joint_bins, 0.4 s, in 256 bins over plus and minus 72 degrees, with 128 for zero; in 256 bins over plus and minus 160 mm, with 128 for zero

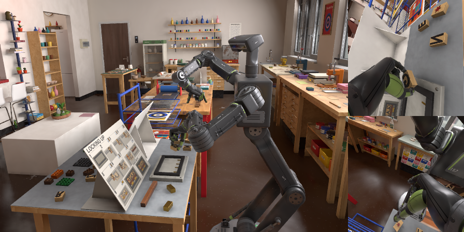R joints 126 31 -126 105 -41 108 62, 330 -234 270, -1 -37 -93, -100 -6 3, 72, tips 15 -12 123, 15 106 124, 6 43 74, -10 40 66, -21 39 60. L joints 58 39 -81 126 24 -75 34, 430 75 78, 29 23 -93, -69 72 -3, 30, tips 16 -16 125, 16 -75 125, 6 -45 63, -10 -43 56, -22 -42 51. Torso joints 463. Base. Camera 189 1523 657, 16 -95 -26, -99 -16 -2

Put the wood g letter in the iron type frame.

128 128 128 128 128 128 128 190 128 128 128 128 128 128 128 128 128 128 128 128 128 128 128 123 119 132 122 117 89 163 37 128 128 128 128 128 128 128 128 128 128 128 128 128 128 128 128 128 128 128
